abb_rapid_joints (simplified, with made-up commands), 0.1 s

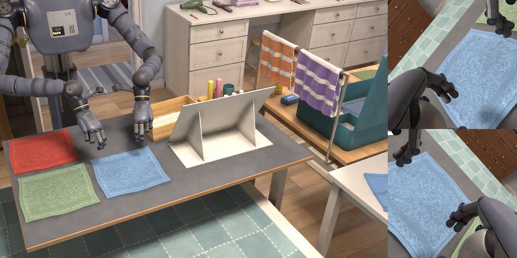R joints 58 22 -72 83 34 -65 50, 623 -46 101, -1 0 -100, 98 22 -1, 44, tips 15 17 124, 24 76 126, 7 77 125, -10 40 66, -22 39 59. L joints 45 25 -46 81 38 -64 14, 641 126 100, -1 0 -100, -92 40 1, 44, tips 15 -18 125, 23 -77 126, 6 -77 125, -10 -40 66, -21 -39 60. Torso joints 764. Base. Camera 1940 -396 1004, -73 43 -53, 50 87 3
T_ROB_R: MoveAbsJ [58.1,22.3,-72.3,83.3,33.6,-64.7,49.5], v10, fine, tool0;
T_ROB_R: g_MoveTo 44.2;
T_ROB_R: Set_thumb [14.9,17.0,124.2];
T_ROB_R: Set_index [23.6,76.0,125.6];
T_ROB_R: Set_middle [6.5,76.5,125.2];
T_ROB_R: Set_ring [-9.8,40.0,66.0];
T_ROB_R: Set_little [-21.6,38.8,59.5];
T_ROB_L: MoveAbsJ [44.8,24.5,-45.9,80.9,37.8,-64.4,13.8], v10, fine, tool0;
T_ROB_L: g_MoveTo 43.9;
T_ROB_L: Set_thumb [14.8,-17.8,124.8];
T_ROB_L: Set_index [23.5,-76.6,125.5];
T_ROB_L: Set_middle [5.8,-76.6,125.3];
T_ROB_L: Set_ring [-9.7,-39.9,66.1];
T_ROB_L: Set_little [-20.9,-38.7,59.9];
Set_torso [763.8];
Set_base [0.0,0.0,0.0];

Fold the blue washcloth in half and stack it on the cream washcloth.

T_ROB_R: MoveAbsJ [59.4,18.2,-72.5,71.9,35.8,-58.6,43.7], v500, fine, tool0;
T_ROB_R: g_MoveTo 44.1;
T_ROB_R: Set_thumb [14.9,16.9,124.3];
T_ROB_R: Set_middle [6.5,76.6,125.2];
T_ROB_R: Set_ring [-9.8,40.1,66.0];
T_ROB_R: Set_little [-21.4,38.8,59.5];
T_ROB_L: MoveAbsJ [47.4,20.6,-46.1,70.2,38.1,-59.3,10.0], v500, fine, tool0;
T_ROB_L: Set_thumb [14.9,-17.5,124.8];
T_ROB_L: Set_index [23.4,-76.7,125.5];
T_ROB_L: Set_middle [5.8,-76.7,125.3];
T_ROB_L: Set_ring [-9.8,-40.0,65.2];
T_ROB_L: Set_little [-20.7,-38.6,59.9];
